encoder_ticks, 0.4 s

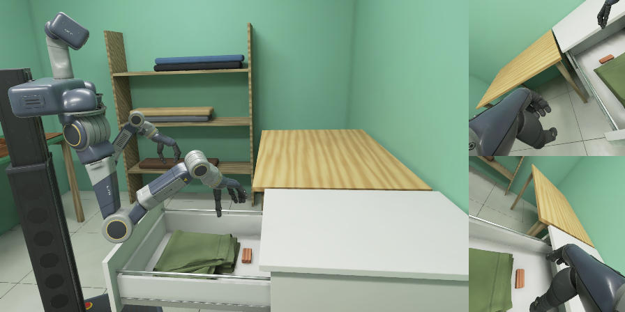R joints 46 19 -30 105 34 -84 -38, 492 -266 242, 13 -5 -99, 87 49 9, 90, tips 15 -7 124, 20 96 127, 4 100 126, -12 100 122, -28 100 104. L joints 50 9 -49 135 15 -100 -5, 382 174 302, 5 -1 -100, -97 25 -5, 31, tips 15 -24 124, 21 -70 125, 4 -70 125, -13 -71 122, -28 -73 109. Torso joints 538. Base. Camera 132 -1206 747, 37 88 -30, 92 -39 -4
2576,2264,1709,3238,2432,1091,1612,90,15,-7,124,20,96,127,4,100,126,-12,100,122,-28,100,104,2617,2146,1490,3586,2223,905,1989,31,15,-24,124,21,-70,125,4,-70,125,-13,-71,122,-28,-73,109,538,0,0,2048

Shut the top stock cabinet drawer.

2517,2224,1803,3276,2417,1072,1589,71,15,5,125,21,92,126,4,89,126,-12,88,122,-28,85,110,2617,2144,1490,3586,2222,906,1987,31,15,-24,124,21,-70,125,4,-71,125,-13,-71,122,-27,-73,109,538,0,0,2048
